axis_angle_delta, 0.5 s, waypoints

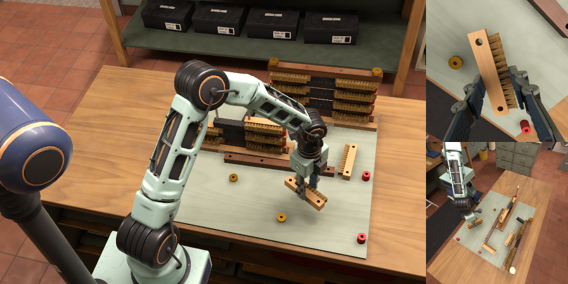R 416 -304 938, 1 -1 -100, 84 -54 1, 39. Base. Camera -403 -382 2131, 60 26 -76, 27 -96 -11

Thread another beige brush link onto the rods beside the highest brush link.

position: 1.9 12.6 5.2; rotation: 0.02 0.00 -1.00 44.7; gripper: 3.0
base: 0.0 0.0 0.0
